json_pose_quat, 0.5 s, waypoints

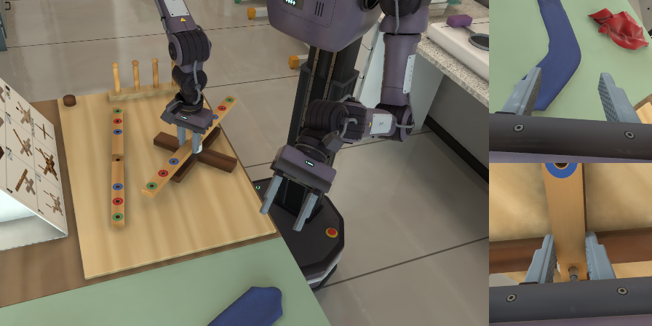R 474 -83 887, -1 0 -100, 24 -97 0, 29. L 639 307 1042, 81 16 -57, 41 -84 35, 60. Base. Camera 1166 566 1674, -62 -42 -66, -62 78 9
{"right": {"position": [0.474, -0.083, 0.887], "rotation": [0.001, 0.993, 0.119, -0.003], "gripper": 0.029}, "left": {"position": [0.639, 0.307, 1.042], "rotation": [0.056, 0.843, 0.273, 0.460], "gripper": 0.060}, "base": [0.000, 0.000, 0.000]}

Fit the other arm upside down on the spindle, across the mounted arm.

{"right": {"position": [0.474, -0.083, 0.889], "gripper": 0.044}, "left": {"position": [0.638, 0.307, 1.042], "rotation": [0.055, 0.843, 0.273, 0.460]}}
